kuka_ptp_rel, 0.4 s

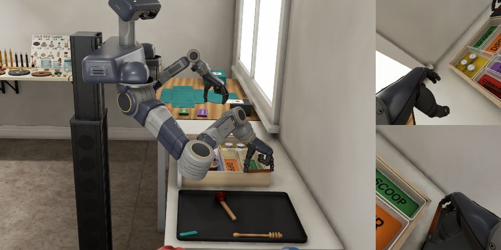R joints 42 65 -87 102 37 -74 53, 522 -115 873, 0 0 -100, 99 12 0, 59, tips 15 -4 125, 15 96 126, 6 45 63, -10 42 56, -22 41 51. L joints 93 62 -58 106 77 -90 -15, 397 421 982, 0 0 -100, -97 26 0, 70, tips 15 -4 124, 24 -89 126, 6 -89 125, -10 -40 66, -21 -39 60. Torso joints 541. Base. Camera 211 -1525 1531, 3 94 -33, 100 -2 2

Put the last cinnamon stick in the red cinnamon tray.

R: PTP_REL {A1 -14.55, A2 -1.47, A3 0.13, A4 2.60, A5 -5.95, A6 -10.01, A7 13.43}
R: GRIP(43.9)
L: GRIP(70.6)
